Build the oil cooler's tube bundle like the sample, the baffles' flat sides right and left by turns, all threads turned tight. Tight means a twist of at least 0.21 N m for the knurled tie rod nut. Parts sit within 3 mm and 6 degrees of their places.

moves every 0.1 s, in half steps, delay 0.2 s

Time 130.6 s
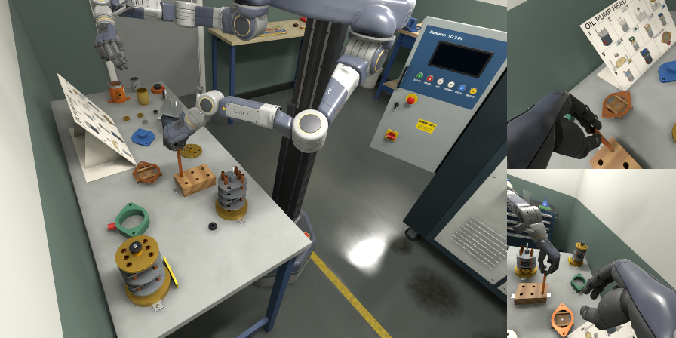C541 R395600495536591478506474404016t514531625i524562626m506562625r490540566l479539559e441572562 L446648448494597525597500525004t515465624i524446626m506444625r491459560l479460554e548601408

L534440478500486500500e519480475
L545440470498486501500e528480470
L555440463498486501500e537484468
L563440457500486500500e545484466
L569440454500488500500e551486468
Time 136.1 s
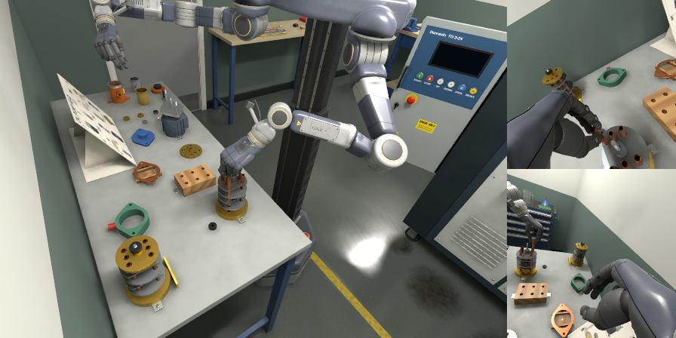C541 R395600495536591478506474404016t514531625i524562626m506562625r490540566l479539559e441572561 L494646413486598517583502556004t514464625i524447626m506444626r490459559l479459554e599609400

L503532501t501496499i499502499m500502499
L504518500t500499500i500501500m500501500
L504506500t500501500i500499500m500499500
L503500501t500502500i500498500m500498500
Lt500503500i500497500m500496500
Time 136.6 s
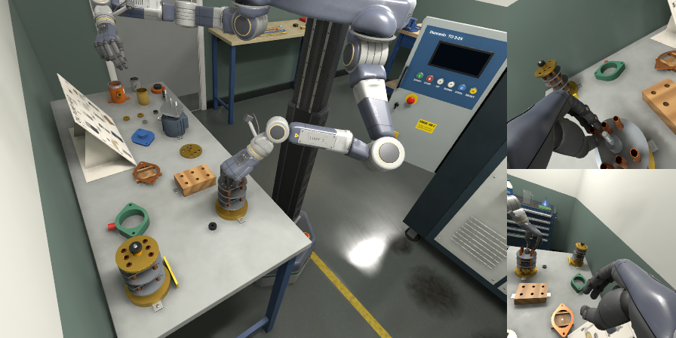C541 R395600495536591478506474404016t514531625i524562626m506562625r490540566l479539559e441572561 L494656413486598517583502556005t514465625i524446626m506444626r490459559l479459554e601614404

Lt500504500i500496500m500495500
Li500493500m500496500r500500502l500500502
Lt501501500r500500503l500501504
Lr500500504
Ll501501503
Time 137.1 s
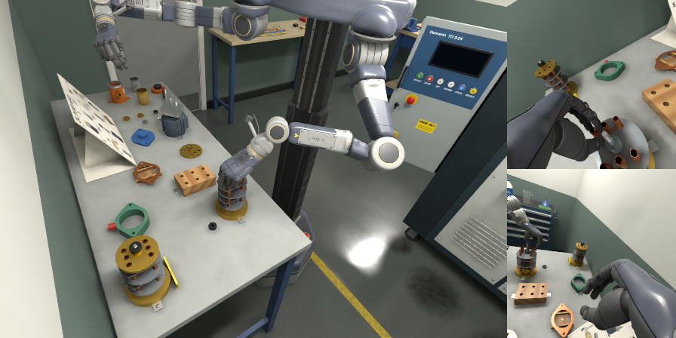C541 R395600495536591478506474404016t514531625i524562626m506562625r490540566l479539559e441572561 L494656413486598517583502556016t514469625i524439626m506438626r490459560l478460555e601614404

Li500500499r500500502
L505484497r500500502
L508460494t500499500l500500501
L504438500500504500500t500506499i500494500m500494499r500501501
L497426515497508499500r500501501e474462466
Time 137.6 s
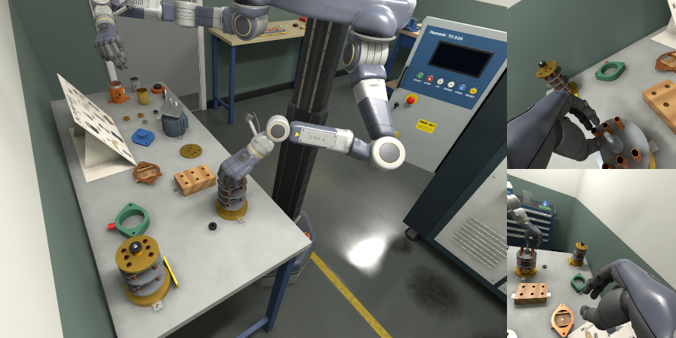C541 R395600495536591478506474404016t514531625i524562626m506562625r490540566l479539559e441572561 L494653413486598517583502556016t515469625i524438625m506438626r490459565l479461559e601613404

L481450541496514497500
L464496570496518497500
L456526585495518498500
L455534588495518498500e427512510
L455534588495520498500e424508514
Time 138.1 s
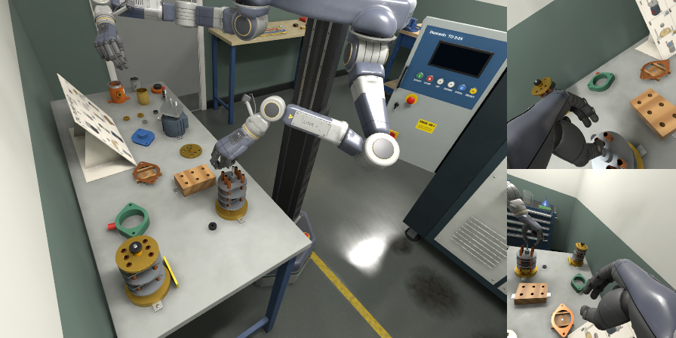C541 R395600495536591478506474404016t514531625i524562626m506562625r490540566l479539559e441572561 L489644423490598516589502546028t514475624i524432625m506432625r490460566l479461560e592608399

L455534588496518500500e424508518
L455534588496518500500
L455534588496518500500
L455534588494518501500
L455532588494520501500e424498536
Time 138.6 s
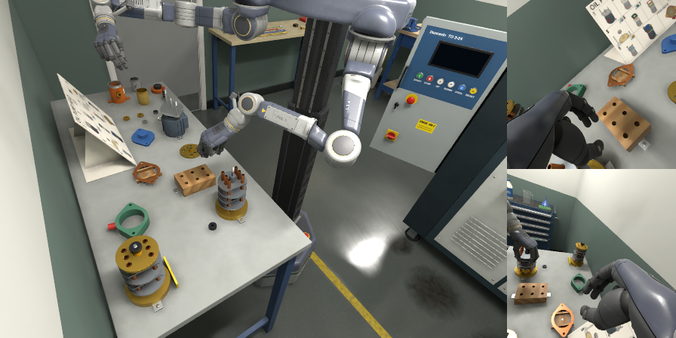C541 R395600495536591478506474404016t514531625i524562626m506562625r490540566l479539559e441572562 L475654447494599512595502530028t514475624i524432625m506432625r490460566l479461560e571611403

L455532588496520500500e424492541
L456532585496518500500e428494548
L456532585495518503500e429494554
L455532588495518503500e431492559
L455532588495518503500e435488567
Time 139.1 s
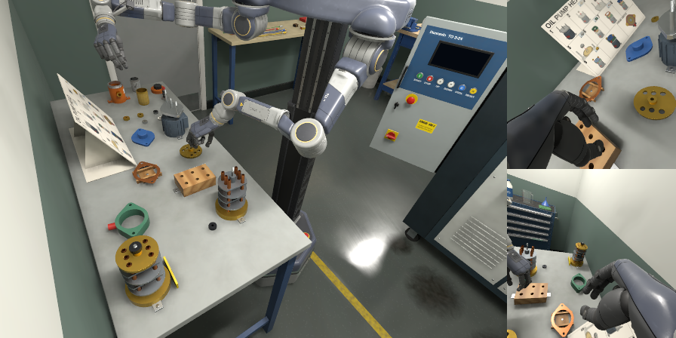C541 R395600495536591478506474404016t514531625i524562626m506562625r490540566l479539559e441571562 L462663471497600508599502512028t514475624i524432625m506432625r490460566l479461560e551611415

L454532586496518502500e439486574
L457536583496518502500e443486578
L459544579495516503500
L469546558496512502500
L484548530498506501500
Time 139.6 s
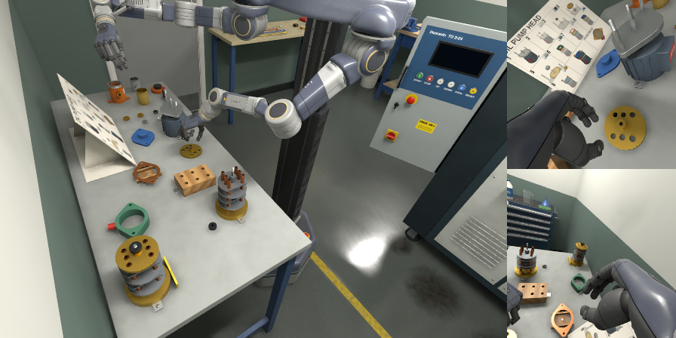C541 R395600495536591478506474404016t514531625i524562626m506562625r490540566l479539559e441572562 L449674495497600503600503494028t514475624i524432625m506432625r490460566l479461560e533607434

L495536507501502502500
L502516499
hold
hold
L503500501
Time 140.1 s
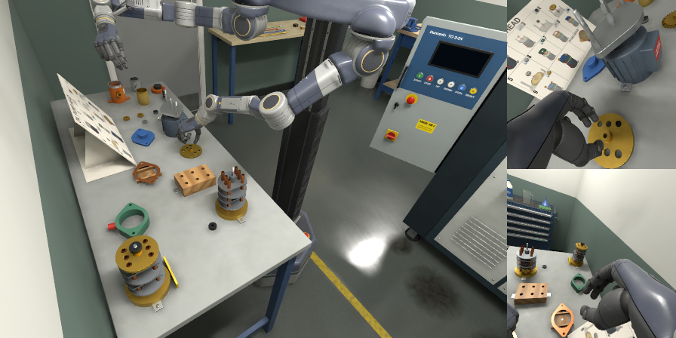C541 R395600495536591478506474404016t514531625i524562626m506562625r490540566l479539559e441572562 L446683501497600502599503490028t514475624i524432625m506432625r490460566l479461560e529608446

L504516503
L504532503
L503534501
L504530500
L503524501
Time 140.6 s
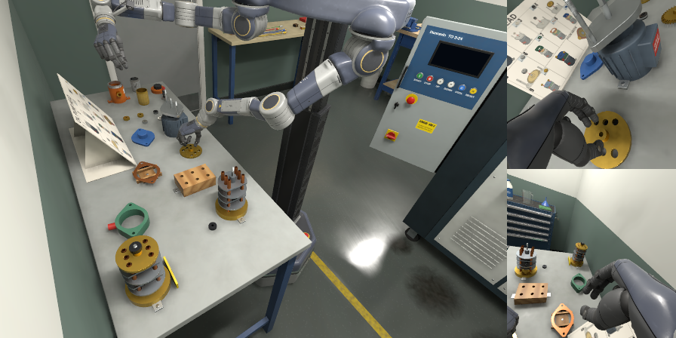C541 R395600495536591478506474404016t514531625i524562626m506562625r490540566l479539559e441572562 L446687501497600502599503490028t514475624i524432625m506432625r490460566l479461560e530609448

L503520501
L503512501
hold
Lt501496500i500504500m500504500
hold
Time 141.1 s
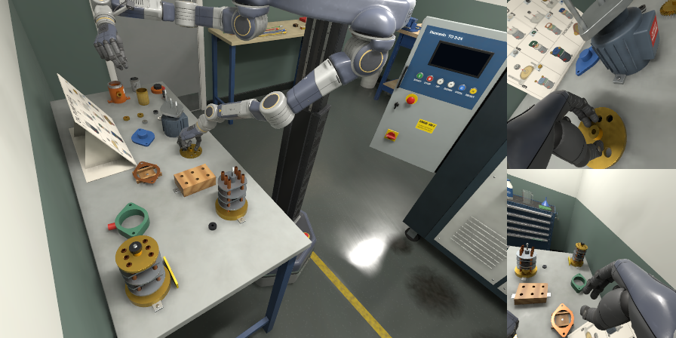C541 R395600495536591478506474404016t514531625i524562626m506562625r490540566l479539559e441572562 L445692502497600502599504490029t514475624i524432625m506432625r490460566l479461560e530611452

Li500505500m500504500
Lt501496500i500505500m500504500
Li500505500m500504500
Lt501496500i500505500m500504500
Li500501500m500504500
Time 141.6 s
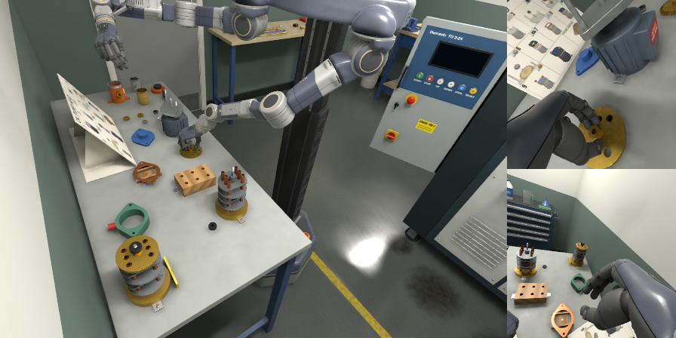C541 R395600495536591478506474404016t514531625i524562626m506562625r490540566l479539559e441572561 L446692502497600502599503490020t515473624i524438625m506438625r490460566l479461560e530610452

Lt500496500m500499500
Lt500495500
Lt501496499i499503499m500503499
Lt501491498i499507498m500507498r500500498l500500498
Lt502486496i498510497m500509497r500500497l501500497
Lt502485495r500500497
Lr500500497l501499497
Lr500500497
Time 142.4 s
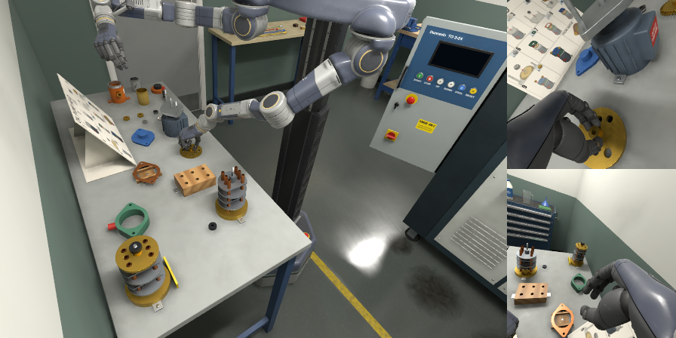C541 R395600495536591478506474404016t514531625i524562626m506562625r490540566l479539559e441572562 L445692502497600503599503490013t515470624i524442625m506441625r490460563l479461557e530610452

Lr500500497l500500498
Lr500500497l500500498
L505498497
L505488497r500499498l500499498
L506480495
L507470492501496502500e497492477
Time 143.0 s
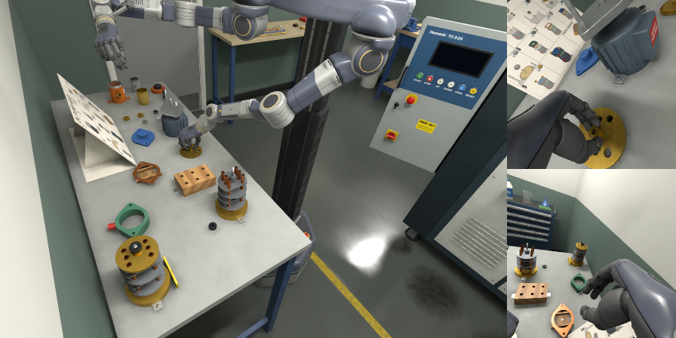C541 R395600495536591478506474404016t514531625i524562626m506562625r490540566l479539559e441572562 L446692502497600502599504490013t515469624i524442625m506441625r490460559l479460554e530611452

L517464480500490500500t501485496r500499499l500499498e503494465
L527452464500484500500e514500448
L536444448500476500500e525506438
L543438438500470500500t500485496m500508497r499499499e531508437
L547434434500468500500e535506440
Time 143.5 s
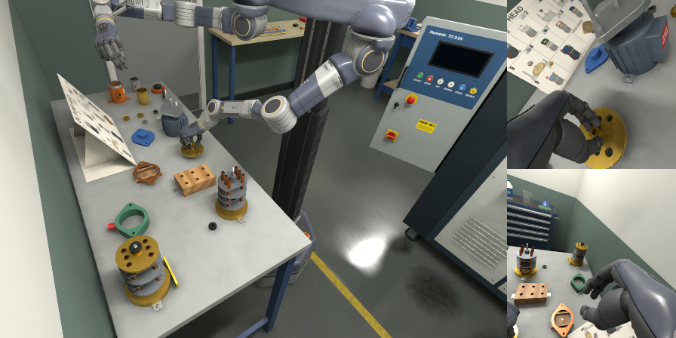C541 R395600495536591478506474404016t514531625i524562626m506562625r490540566l479539559e441572562 L449685497497600502600504497013t515469624i524441625m506441625r490459557l478458551e532611442

L548432431500468500500e535504444
L548434431500468500500e534502452
L549434433499468498500e531502460
L547434434499468498500e528500463
L546434432499468498500e528498466
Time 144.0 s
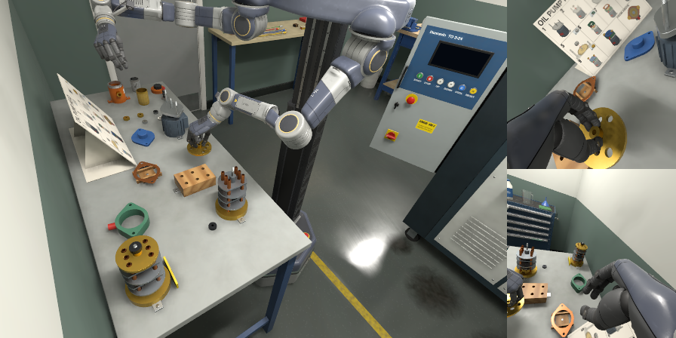C541 R395600495536591478506474404016t514531625i524562626m506562625r490540566l479539559e441572562 L460668478495600502596504526013t515469624i524442625m507441626r490458556l478458551e543613426

L547434429499468498500e527496469
L548434431500468500500e526494471
L548434431500468500500e522494473
L546434432499468498500e519492475
L547438429499468498500e520492477
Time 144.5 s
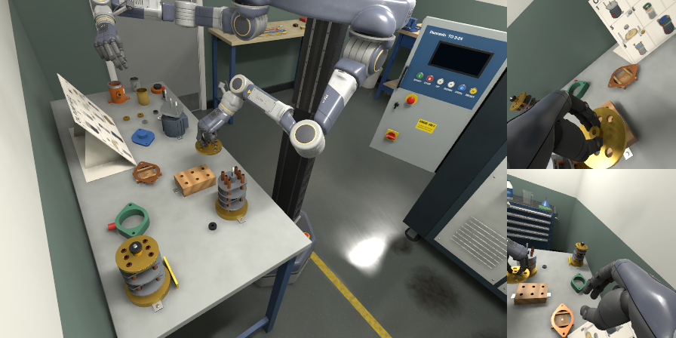C541 R395600495536591478506474404016t514531625i524562626m506562625r490540566l479539559e441572562 L473651460495600500584504554013t515470624i524442625m507441626r490458556l478458551e552613416

L551446427499466498500e525492474
L554458421499466498500e534496474
L557472417499466498500e544502476
L555486418500468500500t501485495i499507498m499508496r500499500e551506481
L551496427500472500500e550508484
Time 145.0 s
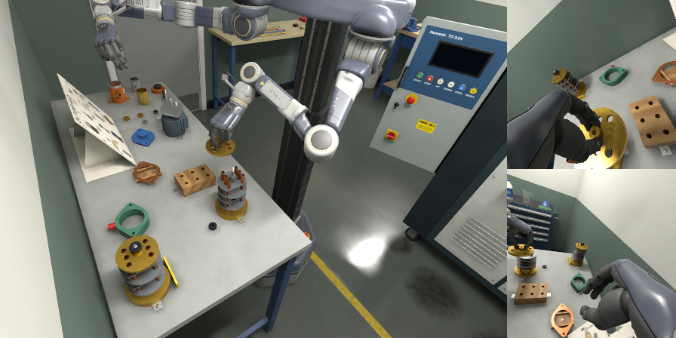C541 R395600495536591478506474404016t514531625i524562626m506562625r490540566l479539559e441572562 L484638442495600499566504575013t515470624i524442625m507441626r490458556l478458551e560612409

L538506447499480498500
L521516471499488498500
L510516488
hold
hold
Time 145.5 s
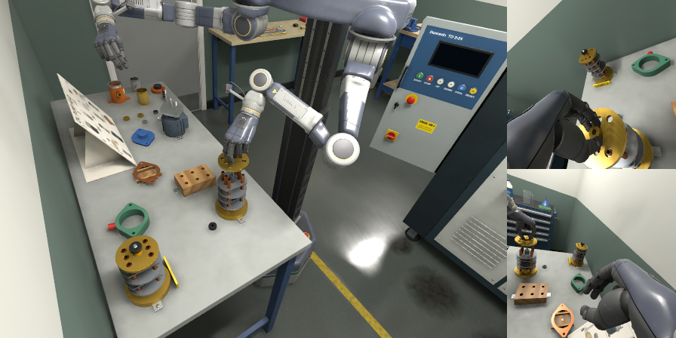C541 R395600494536591478506474404016t514531625i524562626m506562625r490540566l479539559e441572562 L496637423496600498545503589013t515469624i524442626m506441626r490457556l478458551e572614406

L503496501498500501500
hold
hold
L503502501498502501500
L502508499496504502500
